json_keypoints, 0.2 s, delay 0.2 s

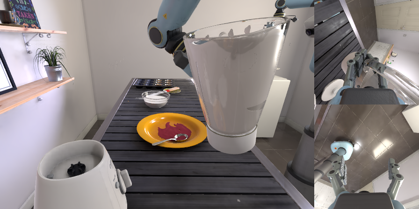R 369 -584 375, 0 0 -100, 0 -100 0, 104. L 201 458 257, -76 -25 -61, -58 -18 79, 1. Camera 68 848 374, 65 -66 -36, -71 -71 1
{"right": {"points": [369.5, -584.1, 494.6, 369.4, -522.3, 374.5, 369.5, -646.3, 374.7]}, "left": {"points": [291.4, 487.5, 329.4, 194.7, 456.2, 264.8, 206.6, 459.9, 248.4]}}

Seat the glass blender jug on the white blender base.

{"right": {"points": [369.4, -585.4, 494.1, 369.3, -523.4, 374.1, 369.4, -647.4, 374.1]}, "left": {"points": [294.7, 490.3, 341.7, 189.6, 491.6, 283.0, 200.7, 492.3, 266.4]}}
